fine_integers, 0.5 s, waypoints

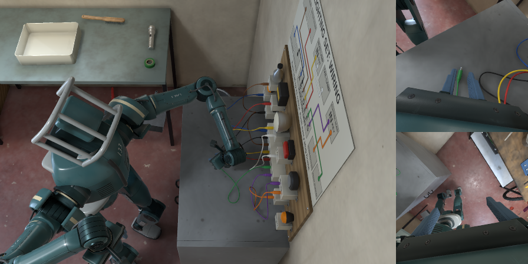R 322 -252 1340, 0 0 -100, 0 -100 0, 110. L 357 343 953, -53 19 -83, 34 94 0, 27. Base. Camera 671 -365 2421, -26 46 -85, 88 47 -1
32231,-25160,133958,-31411,-4,-2,11000,35722,34266,95289,-4421,-25079,-1343,2673,0,0,0

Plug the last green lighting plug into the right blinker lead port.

32235,-25160,133951,-31410,-4,0,11000,35733,34060,91424,-4773,-25013,-1455,2673,11,2,-3
